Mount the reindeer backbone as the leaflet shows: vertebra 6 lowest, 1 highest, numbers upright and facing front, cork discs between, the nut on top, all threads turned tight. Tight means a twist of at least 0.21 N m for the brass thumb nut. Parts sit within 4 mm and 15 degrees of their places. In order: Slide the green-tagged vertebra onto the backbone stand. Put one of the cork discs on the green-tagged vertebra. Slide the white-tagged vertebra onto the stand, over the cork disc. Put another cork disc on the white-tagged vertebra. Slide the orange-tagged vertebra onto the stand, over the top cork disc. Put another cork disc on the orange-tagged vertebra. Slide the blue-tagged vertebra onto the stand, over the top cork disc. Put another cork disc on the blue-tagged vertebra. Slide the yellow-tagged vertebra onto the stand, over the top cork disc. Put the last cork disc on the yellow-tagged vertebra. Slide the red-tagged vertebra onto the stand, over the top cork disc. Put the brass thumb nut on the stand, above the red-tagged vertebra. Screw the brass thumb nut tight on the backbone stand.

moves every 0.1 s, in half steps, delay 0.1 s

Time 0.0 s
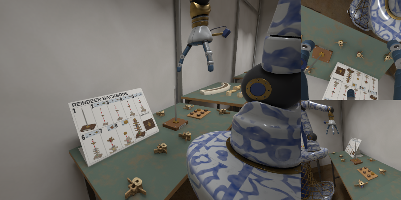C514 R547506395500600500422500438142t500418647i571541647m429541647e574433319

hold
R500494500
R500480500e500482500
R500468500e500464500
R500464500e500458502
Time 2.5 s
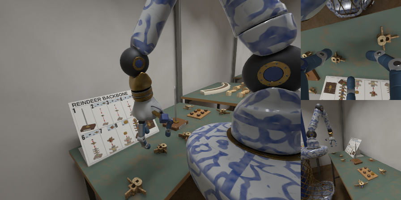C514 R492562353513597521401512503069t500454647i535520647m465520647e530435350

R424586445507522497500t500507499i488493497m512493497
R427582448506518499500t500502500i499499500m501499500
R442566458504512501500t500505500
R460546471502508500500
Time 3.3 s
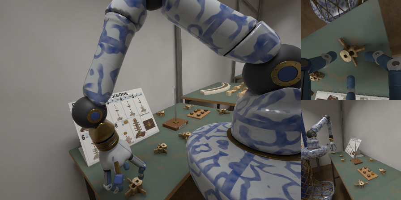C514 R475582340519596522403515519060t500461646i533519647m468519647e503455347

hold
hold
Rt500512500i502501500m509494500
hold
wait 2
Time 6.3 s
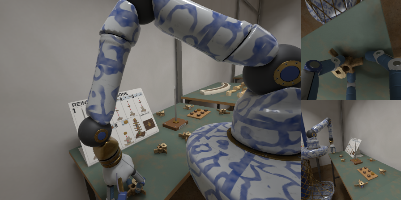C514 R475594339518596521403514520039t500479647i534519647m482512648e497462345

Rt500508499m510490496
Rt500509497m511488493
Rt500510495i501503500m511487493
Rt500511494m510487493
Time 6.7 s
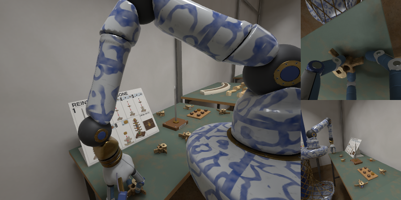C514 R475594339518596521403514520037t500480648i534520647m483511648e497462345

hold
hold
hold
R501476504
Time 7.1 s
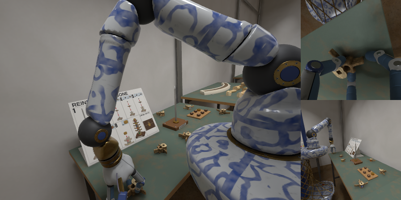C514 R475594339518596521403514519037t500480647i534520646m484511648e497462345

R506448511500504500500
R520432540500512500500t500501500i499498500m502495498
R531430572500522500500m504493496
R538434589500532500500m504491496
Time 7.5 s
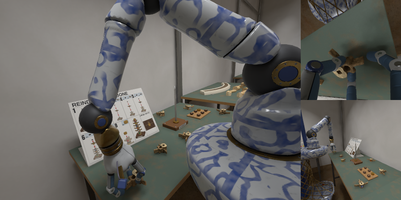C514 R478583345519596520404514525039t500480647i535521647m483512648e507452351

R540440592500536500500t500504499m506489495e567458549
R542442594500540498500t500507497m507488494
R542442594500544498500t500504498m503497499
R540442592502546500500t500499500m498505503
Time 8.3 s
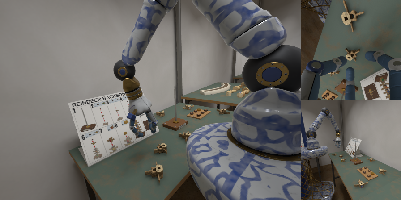C514 R492562378526596509428513568033t500482646i534520647m486507646e528440362

hold
R499522480500506500500t500491500i490494500m491506500
R499546455500516500500t500486500i495497500m486508500
R498566435500526500500t500482500i501500500m483510500
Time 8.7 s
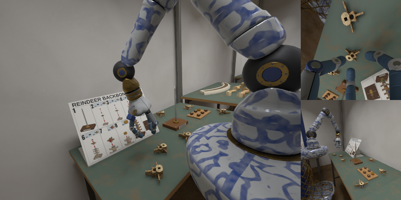C514 R492566374527596508431513571037t500477646i530518647m482510647e524442362

R498576425498532500500t500488500
R498566435498526500500
R500548451500516500500
R500524476
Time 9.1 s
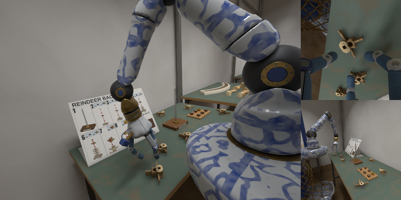C514 R492580360529596502447515583059t500462647i533519647m468519647e513450360

hold
R500500500
hold
Rt500511500i501501500m508495500
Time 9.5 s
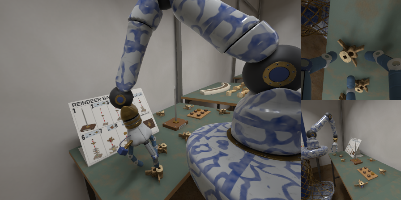C514 R492582358528596501448514584060t500462647i533519647m467519647e512450360

Rt500512500m510494500
hold
hold
hold
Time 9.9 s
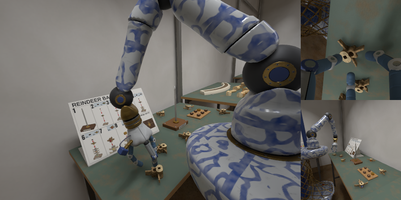C514 R492582358528596501448514584046t500474646i534520647m477513647e512450360

hold
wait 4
R498518498500496500500
R499534496498494500500
R497534495
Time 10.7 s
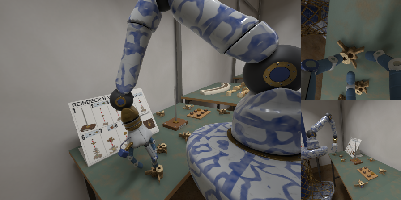C514 R492586357529596501446515583045t500474646i534520647m477513647e510453360

R498528498500498500500
R500524500
R500522500
R502520500
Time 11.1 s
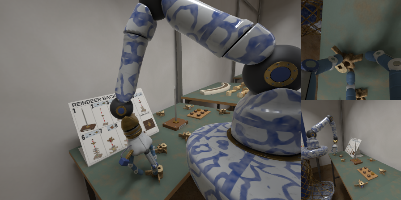C514 R491592357529596501445515582045t500474646i534520647m477513647e506457361

R502516500
R502510500
R504504501
R506500501
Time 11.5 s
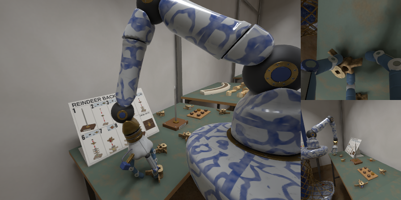C514 R492594357528596501445515582045t500474646i534520647m477513647e505459361

R504500501
hold
hold
Rt500507500m508496500
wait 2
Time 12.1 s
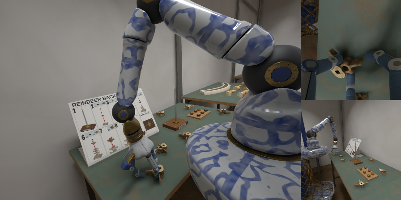C514 R492594357528596501445515582041t500477647i534520647m480512647e505459361

Rt500505500m506495499
Rt500507499i501501500m508493497
Rt500508498m510490495
Rt500509497m511488494
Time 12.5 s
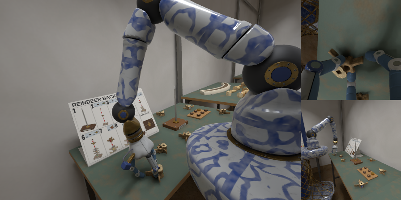C514 R492594357529596501445515582038t500480648i534520647m483511648e505459361

Rt500510496m511487493
Rt500511495i499499500m510486493
hold
hold
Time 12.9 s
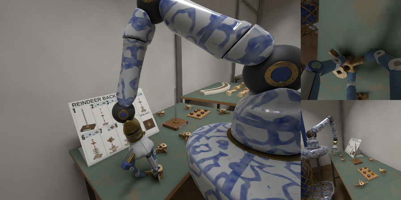C514 R492594357529596501445515582037t500480647i534520647m484511648e505459361

R500474502
R499442506500504500500
R497412516500516500500
R492394527502528500500e572438508
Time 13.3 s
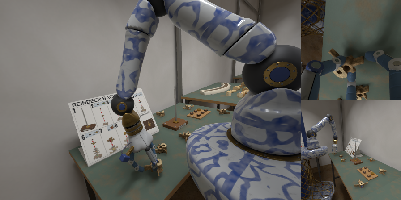C514 R492583359528596500449515585036t500481647i534519647m484511648e512451361

R490388537502538500500e574442504
R491388541500544500500
R490388539500550500500
R490390539502552500500
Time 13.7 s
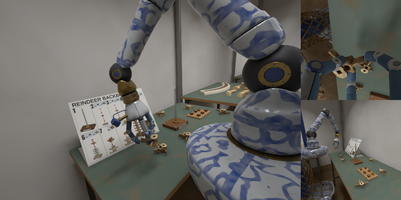C514 R490558367526596492479513597036t500481647i534519647m484511648e528439360

R492392539502552498500
R492390539502550498500
R490388539500546500500
R490392537500540500500
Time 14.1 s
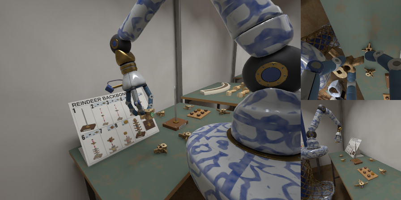C514 R487534375521596485515512598036t500481647i534519647m484511648e538433355

R493414531500528498500
R494438523500518498500
R496468512
hold
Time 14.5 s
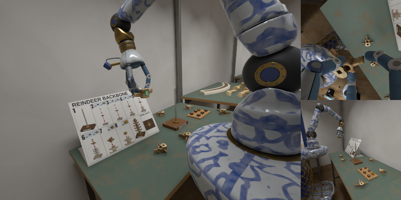C514 R486520380519596482529512595036t500481647i534519647m484511648e541431354

hold
hold
hold
B502495500
B506487500
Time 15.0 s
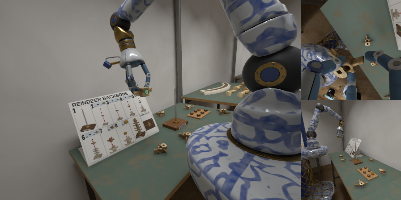C514 R486520380520596482529512595036t500481647i534519647m484511648e541431355

B511478500
B515469500
B518461500
B521454500
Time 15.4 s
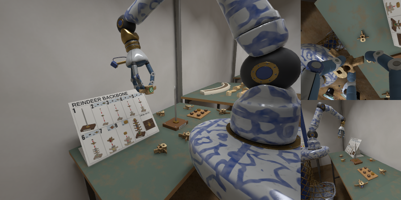C514 R493520393520596482529512595036t500481647i534519647m484511648e547431367

B524448500
B527444501
B528441501
B528440500
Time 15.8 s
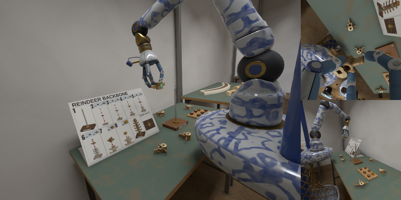C514 R505520417520596482529512595036t500481647i534519647m484511648e559431391

B528440500
B528441500
B527443500
B525448500
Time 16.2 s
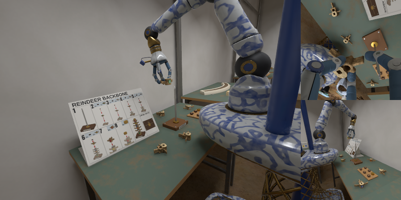C514 R518520443520596482529512595036t500481647i534519647m484511648e572431417

B522454500
B519460500
B515467500
B511476500
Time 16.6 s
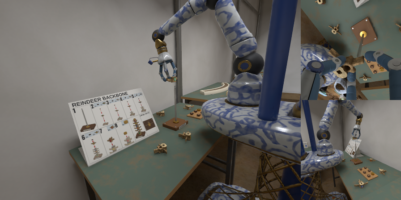C514 R526520461519596482529512595036t500481647i534519647m484511648e581431435

B507485500
hold
hold
hold
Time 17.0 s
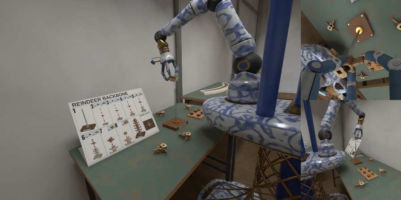C514 R528520464520596482529512595036t500481647i534519647m484511648e583431439

hold
hold
R499514504
R497528508500500498500
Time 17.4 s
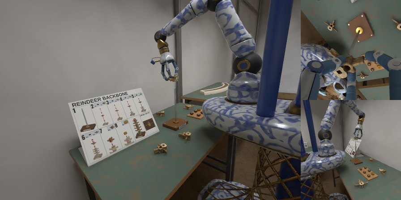C514 R528521464520596482529512595036t500481647i534519647m484511648e582432439

R497532508
R497530504
R500526500
R500524500
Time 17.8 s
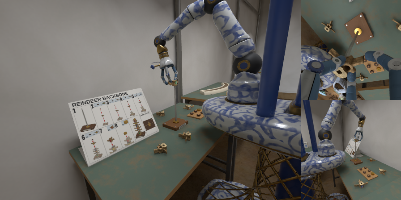C514 R528528465521596482529512595036t500481647i534519647m484511648e579434442

R500526500
R502526500
R500524500
R500528500
